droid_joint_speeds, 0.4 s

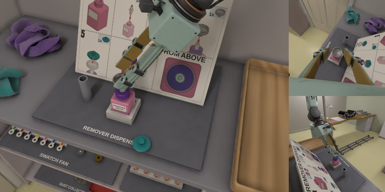R joints 21 39 104 69 24 77, 923 -213 198, 54 19 -82, 34 -94 0, 66. Torso joints 227. Camera 719 225 668, 20 -61 -76, -95 -32 1

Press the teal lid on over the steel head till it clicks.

[0.00, -0.12, 0.41, 0.80, -0.04, -0.84, 0.72, 0.000]
